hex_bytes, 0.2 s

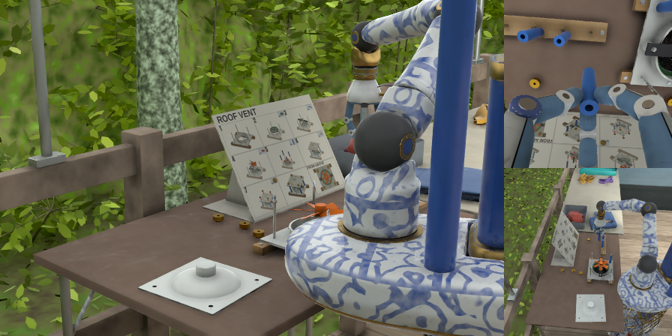R 281 438 1814, 2 100 1, -92 2 -38, 14, tips 0 -14 146, 14 8 146, -12 7 146. Base. Camera 665, 0 27 96, 100 0 0

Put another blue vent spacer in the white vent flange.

84CA2E7AC800800800FFC800800800800800800800800800800800800
